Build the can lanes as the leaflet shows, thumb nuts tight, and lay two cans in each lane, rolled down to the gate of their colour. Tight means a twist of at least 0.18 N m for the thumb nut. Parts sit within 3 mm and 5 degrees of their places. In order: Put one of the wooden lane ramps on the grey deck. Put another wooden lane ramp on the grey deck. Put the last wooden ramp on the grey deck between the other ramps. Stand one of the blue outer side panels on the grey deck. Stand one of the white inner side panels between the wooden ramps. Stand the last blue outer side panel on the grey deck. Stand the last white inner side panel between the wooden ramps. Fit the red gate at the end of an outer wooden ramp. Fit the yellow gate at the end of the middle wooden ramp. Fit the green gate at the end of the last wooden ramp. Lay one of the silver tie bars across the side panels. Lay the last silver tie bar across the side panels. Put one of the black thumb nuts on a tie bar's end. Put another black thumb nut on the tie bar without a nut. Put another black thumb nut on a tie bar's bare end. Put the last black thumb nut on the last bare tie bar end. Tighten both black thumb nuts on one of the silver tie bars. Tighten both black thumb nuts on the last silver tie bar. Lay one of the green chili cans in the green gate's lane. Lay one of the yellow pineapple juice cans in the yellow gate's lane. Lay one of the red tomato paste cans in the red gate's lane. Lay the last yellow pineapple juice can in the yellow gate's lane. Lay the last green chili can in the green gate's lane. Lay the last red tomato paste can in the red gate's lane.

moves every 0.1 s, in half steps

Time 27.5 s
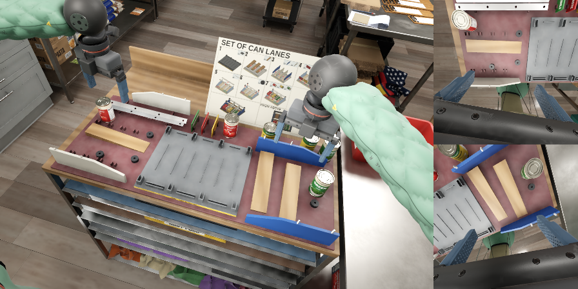C548 R561629361500600500588500452110e600594242 L431625402500600500588500452110e307592395

R499498497500500500462 L499498497
R496514507500498500500
R494538519500494500500
R489572537500488500500
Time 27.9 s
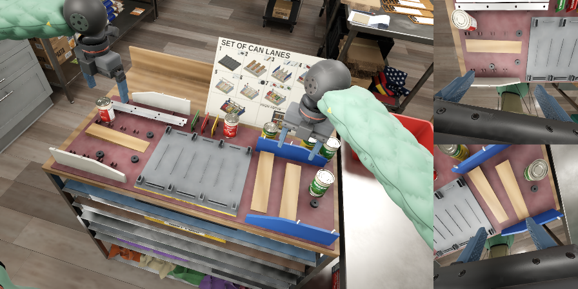C548 R560635364500600500589500454072e600595244 L431625402500600500588500452110e307592395

R485600551500482500500e503530561
R483616559500480500500e501532569
R482620561502480501500e500538573
R481616558503482499500e499544575
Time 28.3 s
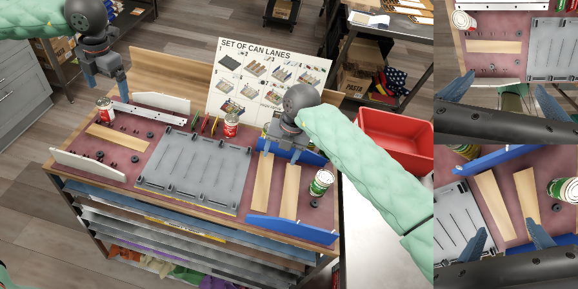C548 R557657375500600499594500466072e601601256 L432625402500600500588500452110e307592395

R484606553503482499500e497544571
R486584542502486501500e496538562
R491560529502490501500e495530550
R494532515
